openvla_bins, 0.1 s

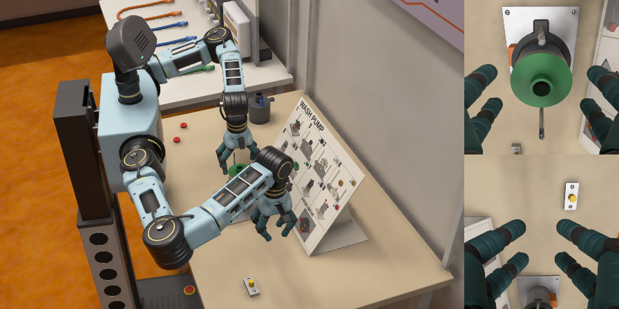R 107 193 1472, 4 78 63, -95 22 -21, 27, tips 19 -22 131, 19 21 131, -19 21 131, -19 -21 131. L 21 27 1746, 5 78 63, 95 -22 20, 81, tips 18 49 131, 19 -48 131, -19 -48 131, -19 48 131. Base. Camera 1277, -4 -78 -62

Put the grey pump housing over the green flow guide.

128 128 128 128 128 128 63 128 128 128 128 128 128 128 128 128 128 128 128 125 117 138 128 138 136 196 128 128 128 128 128 128 128 128 128 128 128 128 128 128 128
